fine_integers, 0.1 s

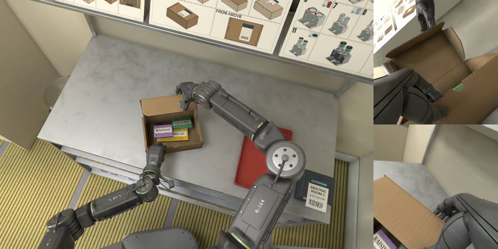R 623 -194 946, -8 25 -96, 98 18 -3, 61, tips 13 3 104, 18 76 105, 3 76 106, -11 76 102, -23 77 91. L 498 -106 788, 53 -28 -80, -81 10 -58, 3, tips 13 -28 105, 19 -45 107, 4 -41 103, -10 -37 102, -23 -42 92. Base. Camera 158 -130 1829, 38 -7 -92, -14 -99 2
62277,-19426,94640,-18736,-22282,-2149,6055,1330,263,10438,1786,7595,10517,290,7559,10556,-1082,7588,10241,-2334,7689,9083,49812,-10574,78822,-17569,21350,-8531,258,1270,-2804,10472,1888,-4546,10650,392,-4099,10280,-1046,-3724,10209,-2283,-4250,9194,0,0,0

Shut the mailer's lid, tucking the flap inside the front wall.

61768,-19469,93637,-18706,-22279,-2089,5889,1293,350,10430,1772,7510,10536,290,7499,10558,-1085,7564,10242,-2328,7548,9163,49779,-10590,78666,-17167,21054,-8830,0,980,-3800,10186,1748,-3587,10351,396,-3974,10184,-1029,-3662,10176,-2268,-4251,9206,-3,-5,-4
